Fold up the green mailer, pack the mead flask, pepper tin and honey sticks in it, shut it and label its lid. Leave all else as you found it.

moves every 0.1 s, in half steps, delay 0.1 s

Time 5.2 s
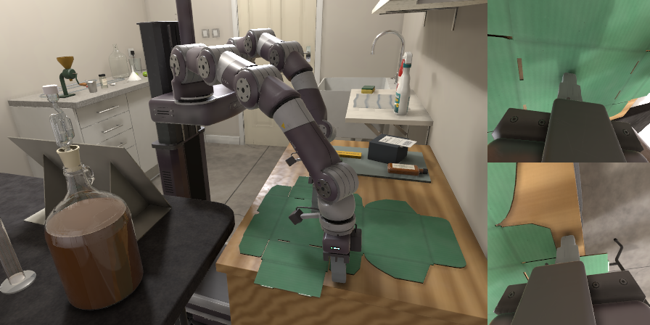C523 R547630383508600497466500406000e510532430 L550627449488593464468462413000e535524512

hold
hold
R509502511
R516504521499498498500 L500510503500498500500
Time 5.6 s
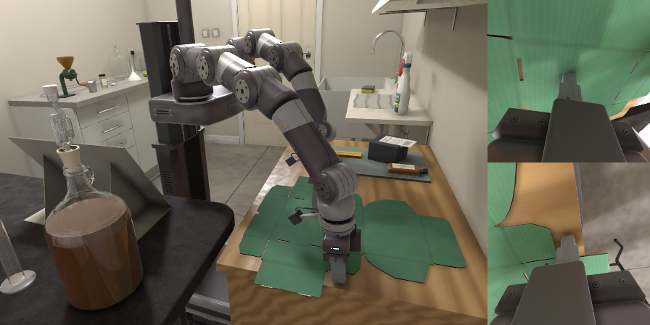C523 R548630384508600497466500406000e510532431 L550628449488593464468462413000e535524512

R514504522
R510502520
R505498514
R502492509
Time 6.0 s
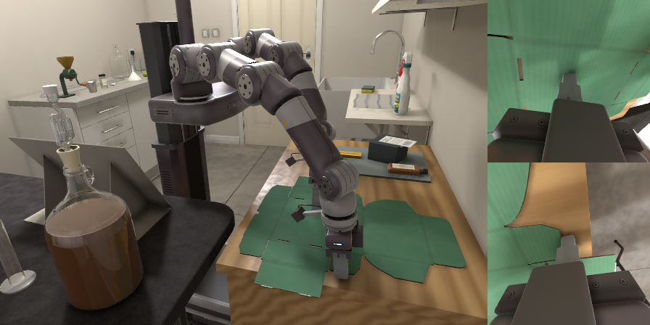C523 R550630386508600497467500406000e512529432 L550628449488593464469462413000e535524512

R500484507
R502478509
R501472512
R503468513
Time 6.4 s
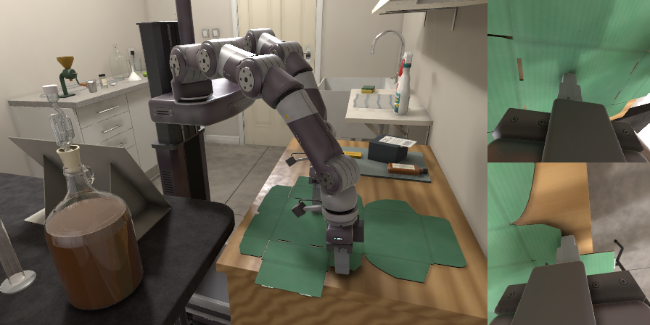C523 R550625387509600496467499406000e512524432 L550628449488593464469462413000e535524512

R505464519
R506462528
R508466534
R510474540
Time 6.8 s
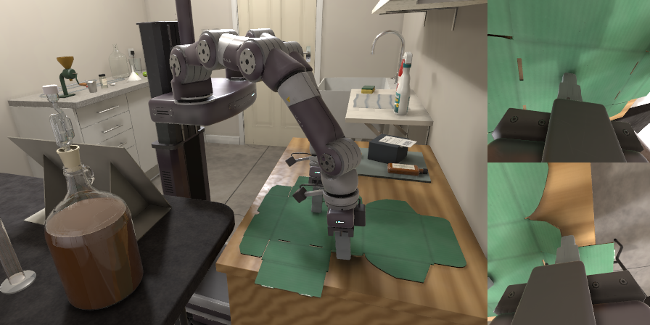C523 R551618391509600496467499406000e513514434 L550628449488593464469462413000e535524512

R513488543
R515500549
R517502552
R517500552
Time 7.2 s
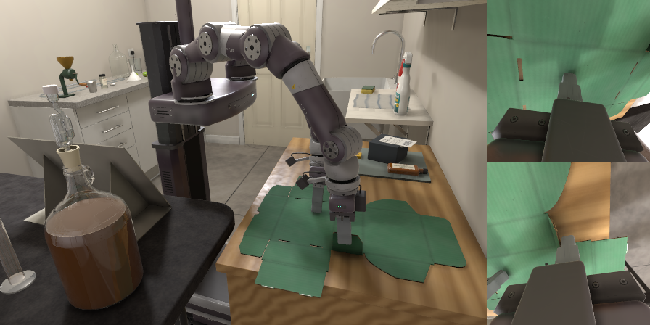C523 R555616401509600497467500406000e516509438 L550628449488593464469462413000e535524512

R517504552
R516512551
R513522543
R512530536
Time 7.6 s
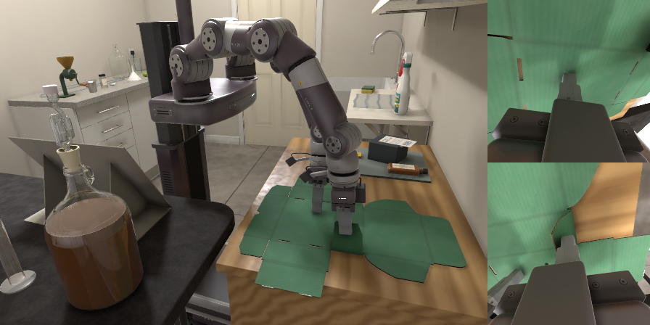C523 R558619411509600497467500406000e520508443 L550628449488592464469462413000e535524512

R509534528
R506534521
R504528512
R502524509
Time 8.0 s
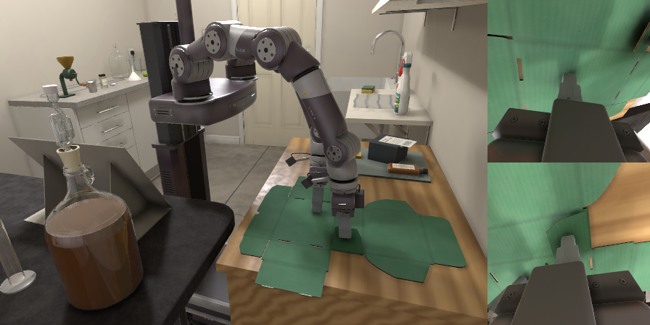C523 R560626415508600497467500406000e522514444 L550628449488593464469462413000e535524512

R501514504
R498504501
R496480491
R490452477
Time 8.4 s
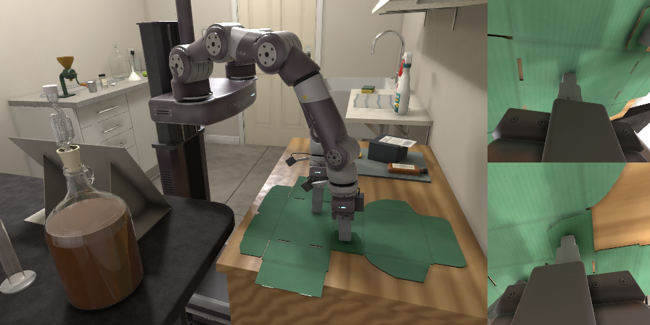C523 R559626415509600497467500406000e522514444 L550628449488593464469462413000e535524512

R486442463
R482452453
R480472445
R477486444500498503500
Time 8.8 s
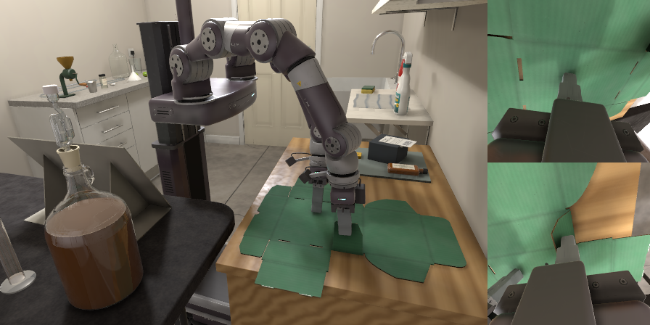C523 R556616405509600497467500406000e517508440 L550628449488593464469462413000e535524512

R467494470501488504500
R458496497499476506500 L497510502
R449500509499468506500 L491510504
R444500513500466507500 L483510508
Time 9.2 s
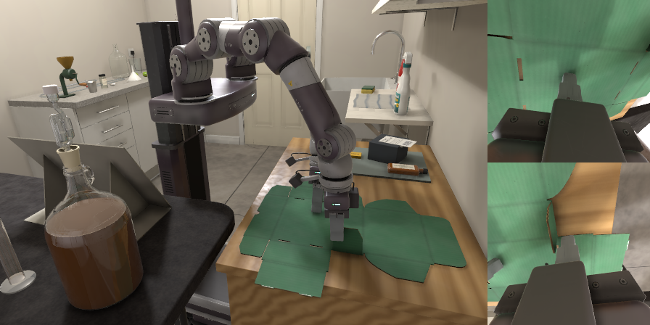C523 R547616401506600498483500402000e513506437 L550627449488592464469462413000e535524512

R442502517500466507500 L473510513
R445500520499464506500 L464512515
R447500526496464505500 L459512519
R450502533496464505500 L460512520
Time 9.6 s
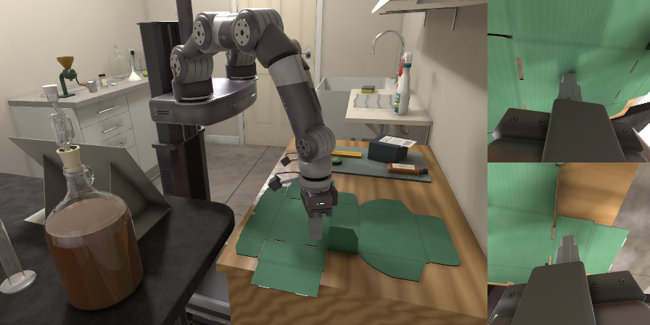C523 R535616405502600499510499400000e509501437 L545627450489592463469462413000e532521512

R455506540497464502500 L465512520
R458506544496464501500 L469512519504500502500
R459506549496464501500 L472512516
R461508550496464501500 L475512514502500503500
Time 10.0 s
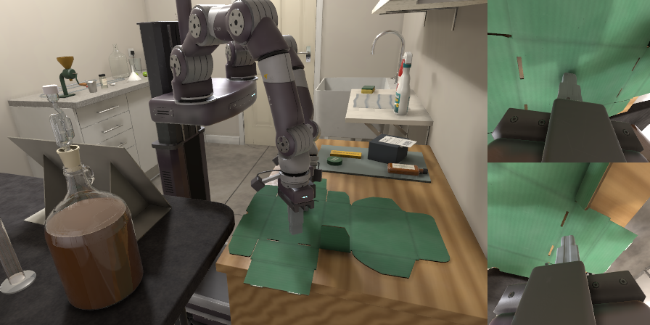C523 R526618415502600496537496407000e507497439 L540627452489593464470462413000e529519511

R462508552496464498500
R462506552496464498500
R461506550494464499500
R462508549494466499500
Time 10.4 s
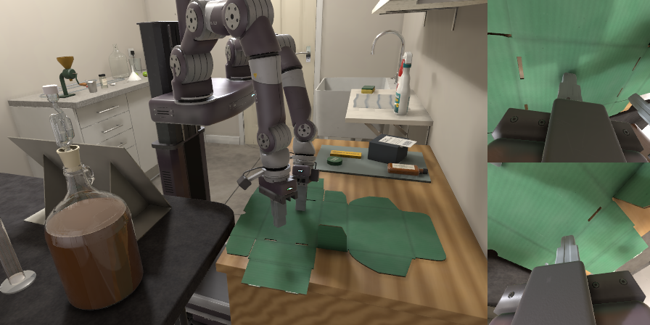C523 R517620426505600494561492421000e505494441 L539628452489592464470462413000e529519512

R462508552494466499500
R462508552494464499500
R462508552496464501500
R462508552496464501500
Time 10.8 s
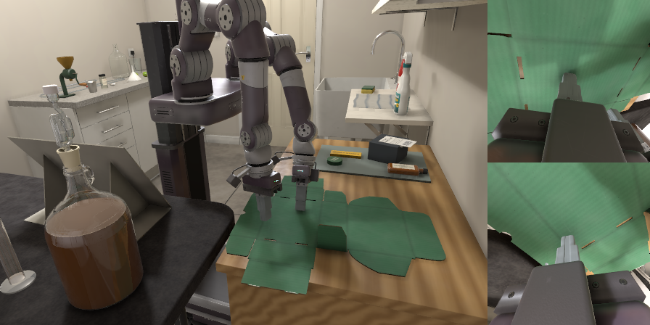C523 R509622437508599491580489441000e502495446 L539628453489592464470462413000e529519512

R462506552496464498500 L493510508
R464506548496466498500
R469506542496472498500
R476504534497478500500
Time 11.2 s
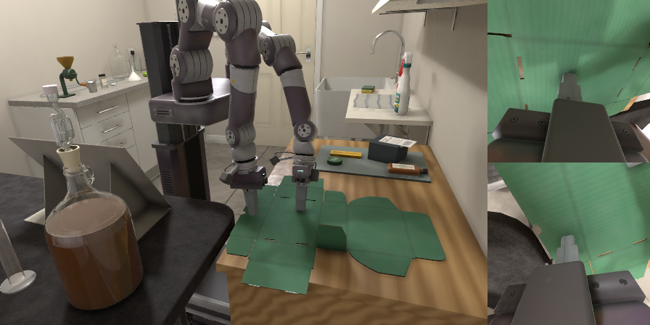C523 R502623447511599491592486463000e499497447 L539628453489592464470462413000e529519512

R485502519
hold
R500500503500500500500
hold
hold
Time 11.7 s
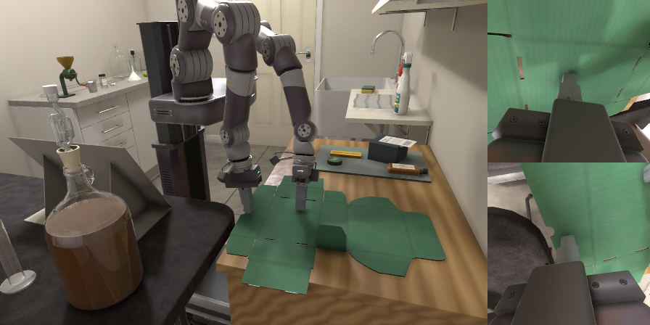C523 R500624449512599491594486468000e499498447 L539628453489592464470462413000e529519512

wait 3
R498498501
R498498501500500500540
R498498501500500500540
R500498500500500500540
R500498503500500500540
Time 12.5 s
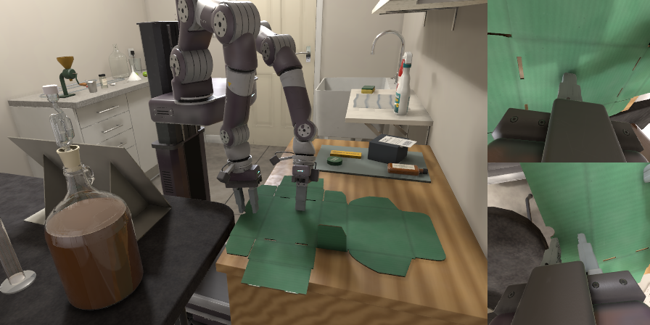C523 R500624449511599491594486468054e499498447 L539628453489592464470462413000e529519512

R500498503
hold
R500510497500496500500
R504532489498492501500
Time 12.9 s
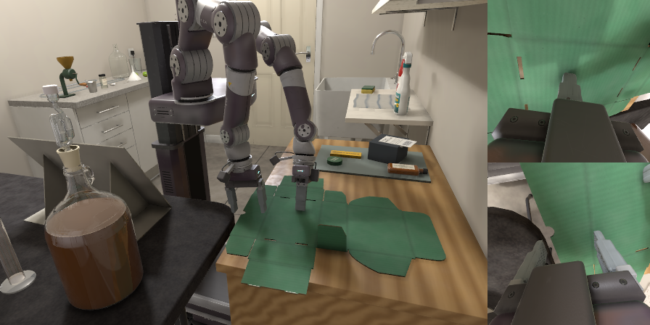C523 R500624449512599491594486468080e499499446 L539628453489592464470462413000e529519512

R509534486498492501500
R514516492
R513500497
R507492500499500498500
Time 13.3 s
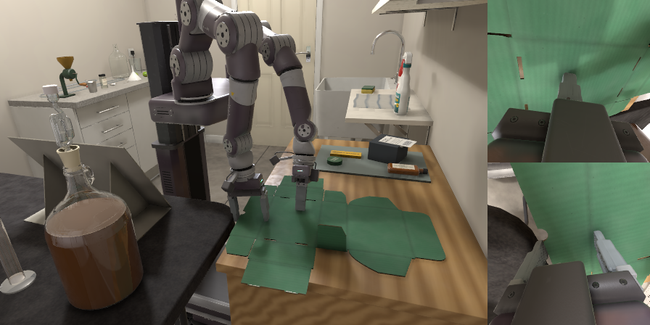C523 R502630446511599491595487472081e501503445 L539628453489593464470462412000e529519512

R506484498
R506480498
R509474498
R510466497
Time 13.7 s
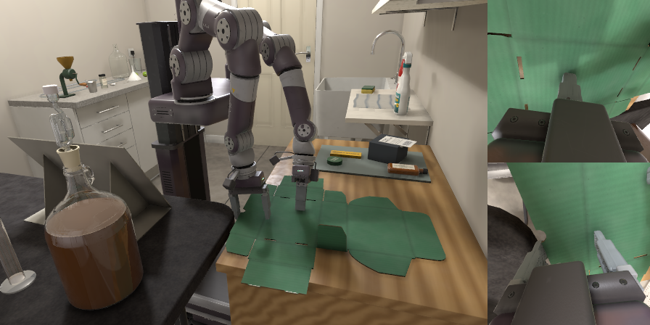C523 R502627446511599491595487472081e500500446 L539628453489593464470462413000e529519512

R516460495
R522456493
R528456494
R534460492500500497500
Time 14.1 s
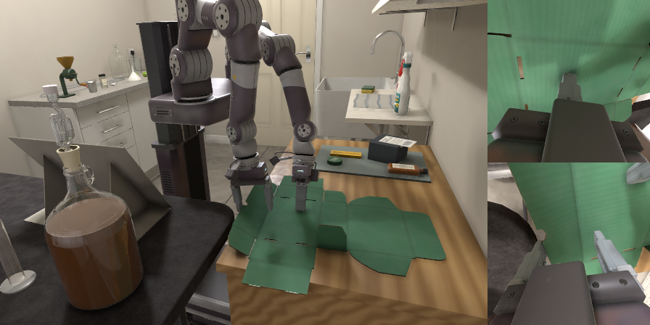C523 R505619445511599491595487472081e501491450 L539628453489592464470462412000e529519512

R539464488
R543472487
R549484485
R555498483500500497500
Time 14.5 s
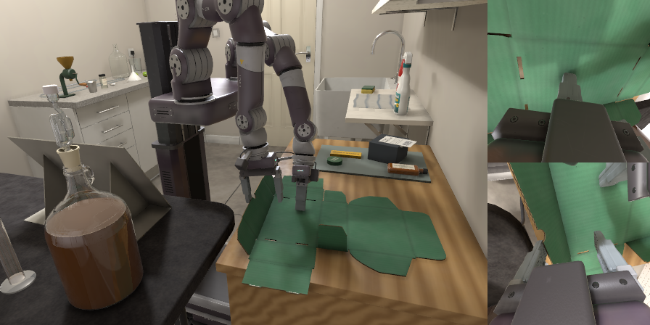C523 R513612443511599492595487472081e503486453 L539628453489592464470462412000e529519512

R558508483
R556516485
R550520487
R543524490
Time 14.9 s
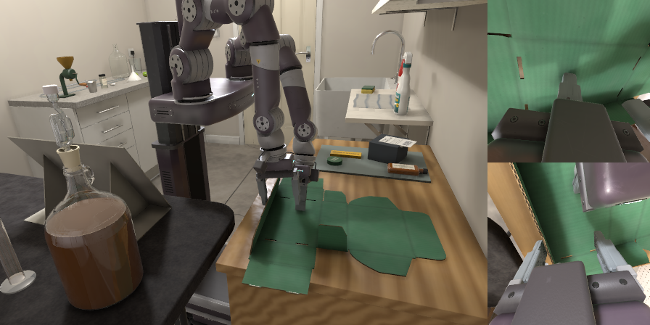C523 R525615440511599492595487472081e510490453 L539628453489592464470462412000e529519512

R530522492
R515514496
R494496502
R472478509
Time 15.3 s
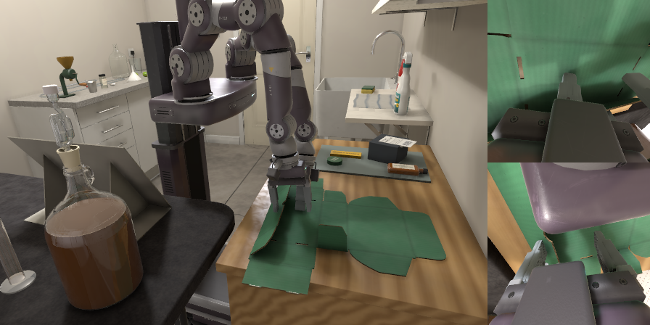C523 R530618438511599493595487472080e512492452 L539628453489592464470462412000e529519512

R448472517
R433480521
R438482517502500503500
R454476510507500512500
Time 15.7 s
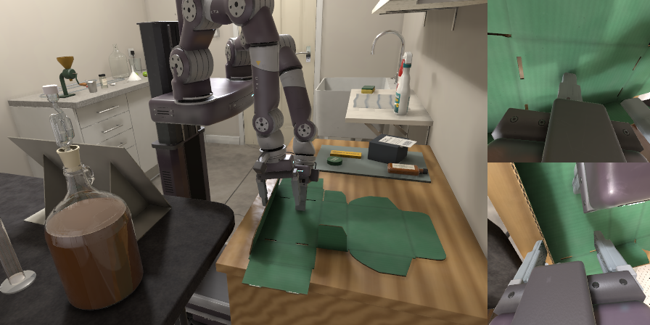C523 R519614442512599492595486472080e504487453 L539628453489592464470462412000e529519512

R458472492509500516500
R446472466511500517500
R433480446508500514500
R428492432
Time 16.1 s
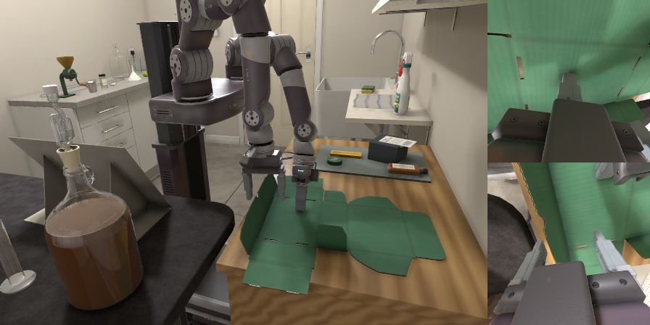C523 R508608437502600499596498472080e501481443 L539628453489592464470462412000e529519512

R437496435
R456496453
R472496466
R477498473
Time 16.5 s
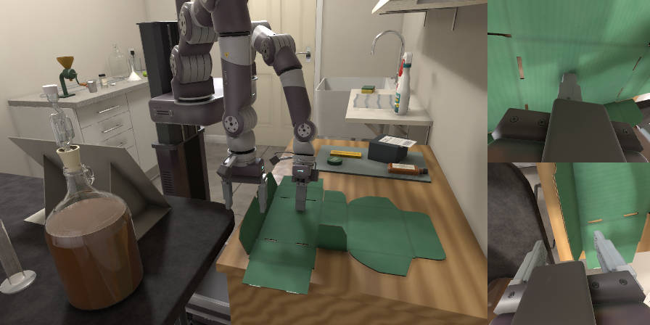C523 R497608425501600500596499472080e492481433 L539628453489593464470462412000e529518512

R477498473
R474496469
R466496463e464504482
R467498460
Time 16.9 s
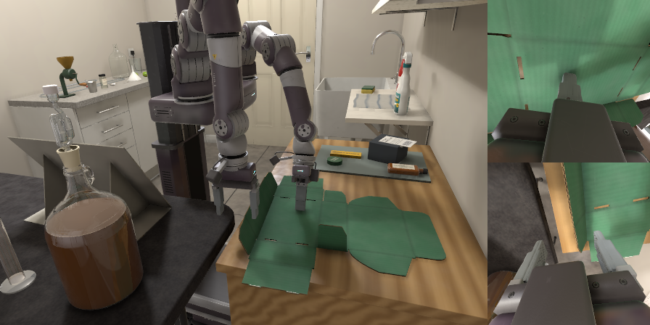C523 R491608419500600499596500472080e487482429 L539627453489593464470462412000e529518512

R479496476
hold
hold
hold
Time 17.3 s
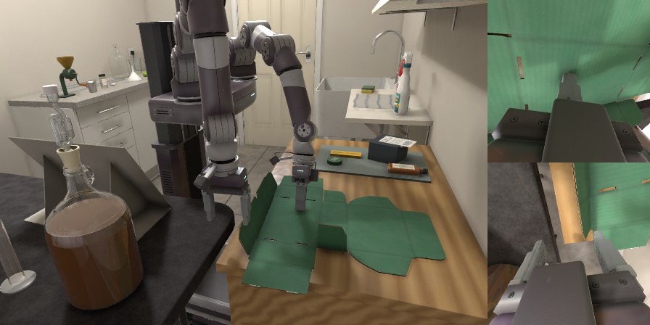C523 R488608414500600500596500472080e484482428 L539628453489593464470462412000e529519512

hold
hold
R498498504
hold
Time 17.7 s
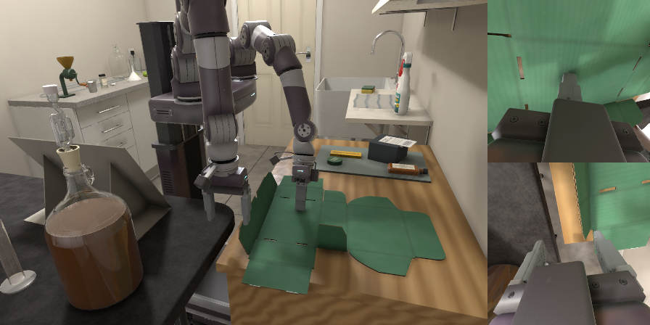C523 R488608414500600500596500472080e484482428 L539628453489593464470462412000e529519512

hold
R500498503500500500460
R500498503500500500460
R500498503500500500460
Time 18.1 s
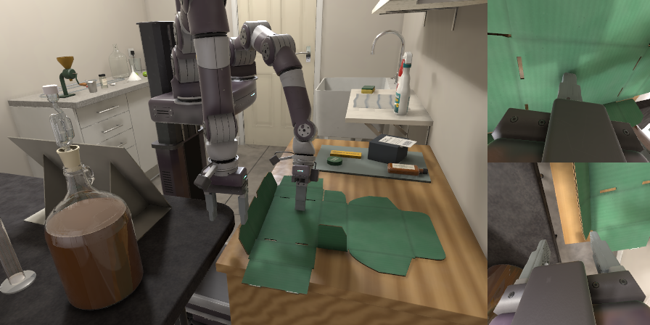C523 R488608415500600500596500472040e484482428 L539628453489593464470462412000e529519512

R500498500500500500460
hold
hold
R500500503
R498514504500504500500
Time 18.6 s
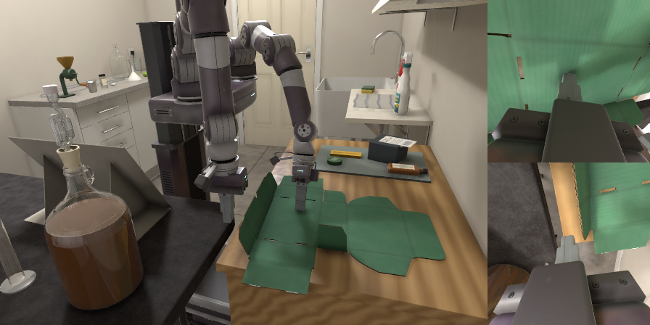C523 R488608414500600500596500472000e484482428 L539628453489593464470462412000e529519512

R496536505500508500500
R496556505500508500500
R496566505498508501500
R499564506
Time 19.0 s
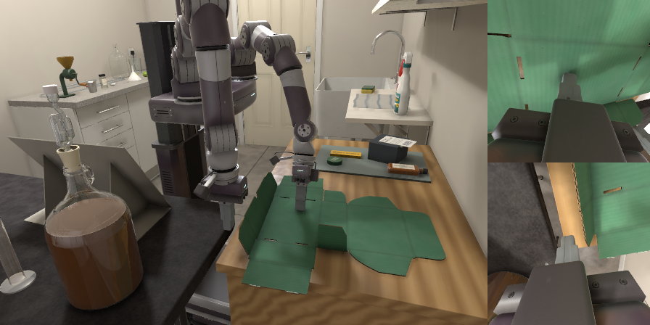C523 R487619415500600500594500466000e485492423 L539628453489593464470462412000e529518512

R502556503500504500500
R509534498499514498500
R513510497499528498500
R518496497499536498500
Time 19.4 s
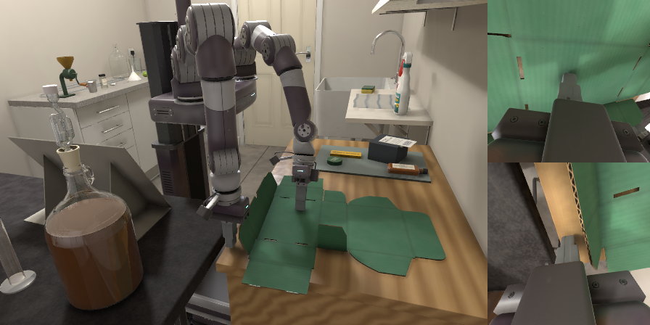C523 R489628415500600500591500459000e487501421 L539628453489593464470462412000e529518512

R521492494500538500500
R531492488500538500500
R545492480500538500500
R555490483500538500500
